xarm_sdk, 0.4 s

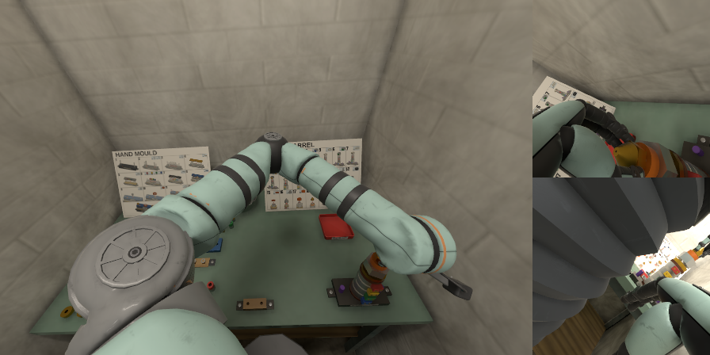R 155 -176 12, 24 27 -93, 51 78 36, 81, tips 13 -10 103, 18 89 104, 3 90 105. L 420 34 220, -1 0 -100, -98 -21 1, 23, tips 12 -20 104, 20 -54 105, 5 -56 105. Base. Head 45 36. Camera 91 60 638, 53 57 -63, 70 -71 -5
right.set_servo_cartesian([154.8, -176.3, 12.3, 158.8, 2.8, 145.8])
right.set_gripper_position(850)
right.move_thumb(12.7, -10.4, 103.3)
right.move_index(17.8, 89.0, 104.3)
right.move_middle(3.4, 89.6, 105.3)
left.set_servo_cartesian([419.8, 34.3, 219.8, 179.6, -0.2, -77.6])
left.set_gripper_position(239)
left.move_thumb(11.7, -19.8, 104.1)
left.move_index(19.8, -53.9, 105.2)
left.move_middle(5.1, -56.1, 104.9)
base.move(0.0, 0.0, 0.0)
head.move(44.9, 36.0)

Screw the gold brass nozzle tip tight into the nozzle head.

right.set_servo_cartesian([155.2, -175.2, 12.4, 158.8, 2.8, 145.8])
right.move_thumb(12.6, -10.3, 103.3)
left.set_servo_cartesian([419.0, 34.4, 218.8, 179.2, -0.6, -129.0])
left.set_gripper_position(77)
left.move_thumb(14.5, -37.7, 99.2)
left.move_index(19.0, -42.8, 101.5)
left.move_middle(5.0, -45.9, 101.0)
head.move(44.8, 36.0)
